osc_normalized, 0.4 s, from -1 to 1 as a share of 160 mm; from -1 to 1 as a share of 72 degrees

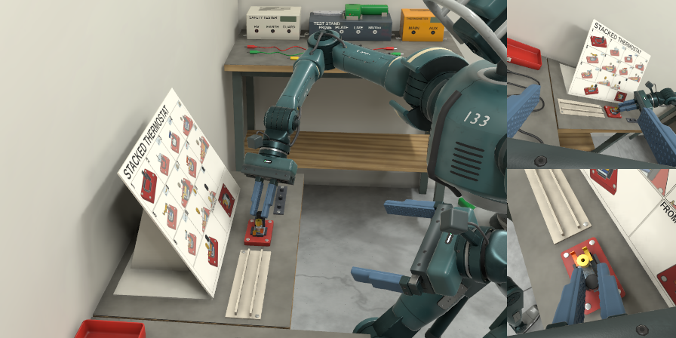R 454 -180 49, 40 52 -76, 80 -60 1, 15. L 413 292 269, 60 -77 -23, -67 -64 37, 110. Base. Camera 757 943 754, -22 -86 -46, -96 26 -2

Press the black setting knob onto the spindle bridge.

[0.000, 0.000, -0.003, 0.000, 0.000, 0.000, 0.83, 0.002, 0.001, 0.001, 0.000, 0.000, 0.000, -1.00, 0.000, 0.000, 0.000]
